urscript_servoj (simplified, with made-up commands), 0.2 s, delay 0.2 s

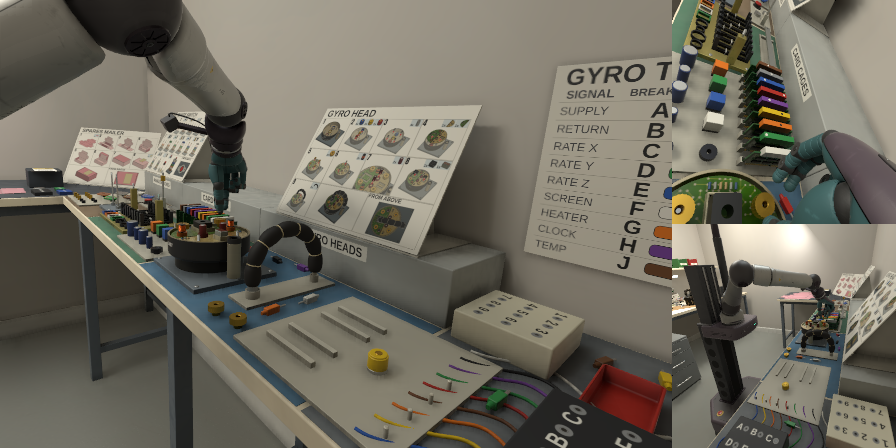R joints 37 59 77 88 -48 44 -17, 597 160 926, 0 -1 -100, 55 83 -1, 31, tips 15 24 125, 24 70 125, 6 70 126, -10 40 66, -21 39 59. Torso joints 603. Base. Camera 165 -587 1081, 72 66 -21, 68 -73 7
servoj([0.6528, 1.0312, 1.3412, 1.5437, -0.8407, 0.7644, -0.2970])
rq_move(173)
set_thumb([0.015, 0.024, 0.125])
set_index([0.024, 0.070, 0.125])
set_middle([0.006, 0.070, 0.126])
set_ring([-0.010, 0.040, 0.066])
set_little([-0.021, 0.039, 0.059])
set_torso([0.603])
set_base([0.000, 0.000, 0.0000])

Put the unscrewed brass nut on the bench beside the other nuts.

servoj([0.6383, 1.0587, 1.2924, 1.5663, -0.8670, 0.7056, -0.2925])
rq_move(174)
set_middle([0.006, 0.069, 0.126])
set_base([0.000, 0.000, 0.0002])
